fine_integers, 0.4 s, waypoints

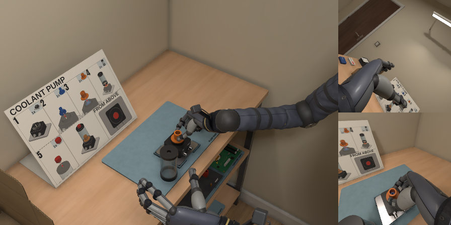R 590 -202 941, 57 21 -80, 34 -94 -1, 15, tips 15 26 124, 15 67 125, 7 45 63, -10 42 56, -22 41 51. L 532 206 1227, 60 -79 11, -77 -61 -19, 96, tips 15 12 123, 21 -106 124, 4 -106 125, -13 -107 122, -28 -104 102. Camera 426 673 1860, 16 -72 -68, -97 -23 0
58985,-20221,94079,-28293,-4943,-9515,1506,1496,2617,12420,1524,6719,12529,669,4527,6251,-1033,4216,5622,-2165,4140,5116,53189,20581,122694,15230,-9548,18856,9600,1505,1196,12310,2111,-10563,12424,397,-10617,12530,-1256,-10691,12154,-2815,-10436,10223

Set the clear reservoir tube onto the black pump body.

58988,-20038,96289,-28151,-5468,-9317,3844,1512,961,12424,1522,8422,12538,669,4455,6944,-1026,4027,6193,-2167,3972,5614,53193,20616,122692,15228,-9547,18858,9600,1503,1195,12310,2112,-10562,12425,397,-10616,12531,-1257,-10692,12153,-2815,-10435,10223
